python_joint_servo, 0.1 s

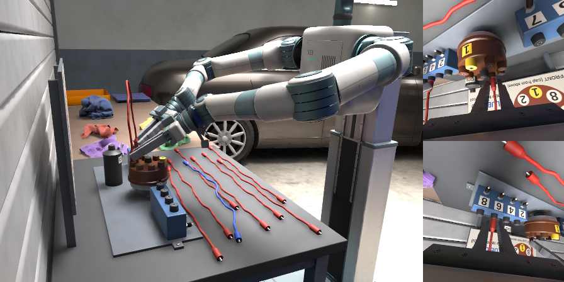R joints 72 52 -94 110 18 -41 71, 741 -219 113, 79 29 -54, -34 94 0, 22. L joints 80 24 -99 97 21 -54 80, 794 5 142, 79 -29 -54, 34 94 0, 22. Torso joints 739. Base. Camera 964 982 471, -38 -88 -28, -92 39 2
right.servo_j([1.253, 0.912, -1.638, 1.917, 0.312, -0.723, 1.242])
right.gripper.move(0.022)
left.servo_j([1.403, 0.427, -1.735, 1.694, 0.372, -0.936, 1.405])
left.gripper.move(0.022)
torso.move(0.739)
base.move(0.000, 0.000, 0.000)

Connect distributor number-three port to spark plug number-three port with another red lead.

right.servo_j([1.252, 0.913, -1.639, 1.915, 0.314, -0.718, 1.241])
right.gripper.move(0.029)
left.servo_j([1.400, 0.428, -1.735, 1.697, 0.369, -0.939, 1.407])
left.gripper.move(0.029)
